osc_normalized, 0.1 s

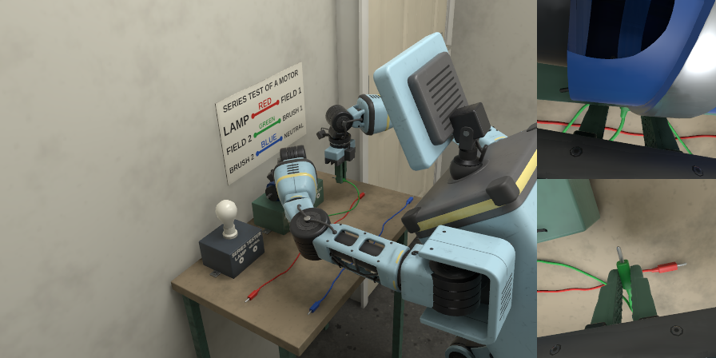R 599 -192 92, 0 0 -100, -1 -100 0, 11. L 635 -25 45, 2 -18 -98, -1 -98 18, 32. Base. Camera -124 1005 872, 57 -66 -48, -79 -61 -10

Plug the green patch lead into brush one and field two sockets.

[-0.001, 0.003, 0.000, 0.000, 0.000, 0.000, 1.00, -0.023, 0.011, 0.045, 0.007, 0.003, 0.000, 0.42, 0.000, 0.000, 0.000]
